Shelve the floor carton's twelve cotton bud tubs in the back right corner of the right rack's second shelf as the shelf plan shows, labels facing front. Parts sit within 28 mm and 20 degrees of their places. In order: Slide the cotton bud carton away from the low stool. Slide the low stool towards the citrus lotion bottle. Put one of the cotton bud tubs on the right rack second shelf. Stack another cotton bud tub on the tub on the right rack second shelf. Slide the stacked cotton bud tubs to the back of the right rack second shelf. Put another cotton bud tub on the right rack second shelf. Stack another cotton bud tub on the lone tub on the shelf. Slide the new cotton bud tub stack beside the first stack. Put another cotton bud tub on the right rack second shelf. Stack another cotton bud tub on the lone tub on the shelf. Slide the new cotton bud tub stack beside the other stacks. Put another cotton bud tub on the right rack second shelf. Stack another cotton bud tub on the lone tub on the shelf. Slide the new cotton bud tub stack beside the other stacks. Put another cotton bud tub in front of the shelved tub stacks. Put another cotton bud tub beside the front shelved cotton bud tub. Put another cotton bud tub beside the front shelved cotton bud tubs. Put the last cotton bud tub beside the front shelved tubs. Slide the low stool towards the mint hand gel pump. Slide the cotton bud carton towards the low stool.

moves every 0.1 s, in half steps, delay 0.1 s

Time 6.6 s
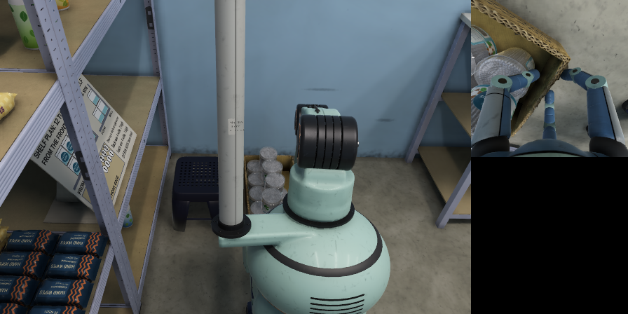C542 R566826513500600500504500400037t500474647i524514647m477513647e560680493

Rt500505500i496498500m505498500
Rt500505500i496498500m505498500
Rt500505500i496498500m504497500
Rt500505500i496498500m504497500
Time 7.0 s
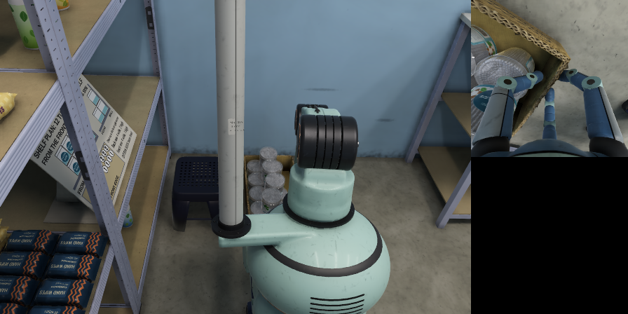C542 R566826513500600500504500400026t500480647i519511647m482511647e560679493

Rt500505500i496498500m504497500
Rt500505500i496498500m505498500
Rt500505500i496497500m505498500
Rt500505500i495497500m505497500
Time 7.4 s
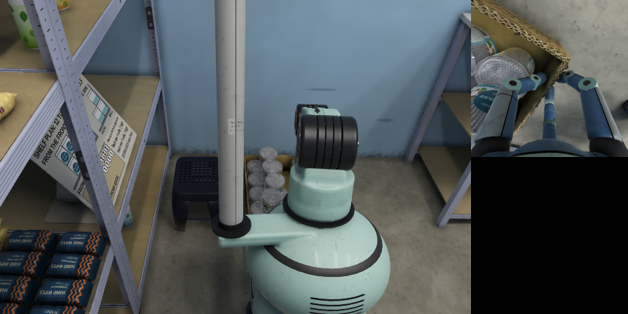C542 R566826513500600500504500400015t500486647i515508647m487508647e560679493

Rt500500499i495497500m505497500
Ri495497500m505497500
Rt500499499i500500499m506496499
Rm506496499
